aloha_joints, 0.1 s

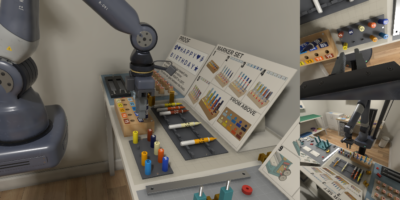R joints 10 25 107 0 50 -10, 402 -59 129, -3 1 -100, 0 -100 -1, 26. Torso joints 501. Base. Camera 247 -653 441, 27 87 -41, 96 -29 2
[0.173, 0.429, 1.876, 0.003, 0.867, -0.173, 0.24, 0.501, 0.000, 0.000, 0.000]

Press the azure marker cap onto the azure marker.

[0.302, 0.485, 1.872, -0.012, 0.809, -0.290, 0.24, 0.501, 0.000, 0.000, 0.000]
